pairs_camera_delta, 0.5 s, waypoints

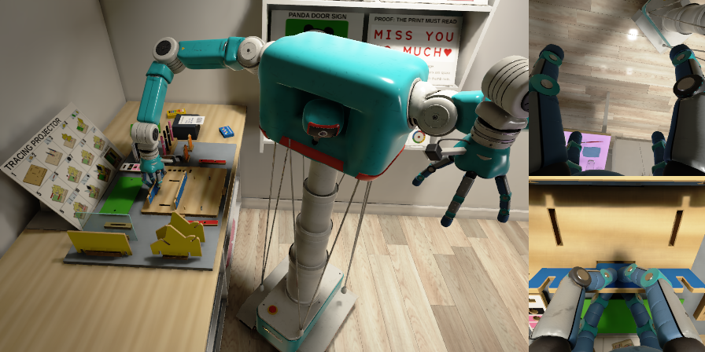R -398 28 1198, -4 78 62, -73 40 -56, 6, tips 0 -8 122, 9 0 122, 0 11 122, -10 0 122. L 352 39 593, -2 77 63, -78 -41 47, 126, tips 0 73 123, 73 0 123, 0 -73 123, -73 0 123. Base. Camera 862, 2 -77 -63

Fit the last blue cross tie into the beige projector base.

R: position x=+0 y=+10 z=+8 grip=-6 thumb thumb_x=+0 thumb_y=+19 thumb_z=-14 index index_x=-28 index_y=+0 index_z=-22 middle middle_x=+0 middle_y=-27 middle_z=-21 ring ring_x=+28 ring_y=+0 ring_z=-21 | L: position x=+0 y=+0 z=+0
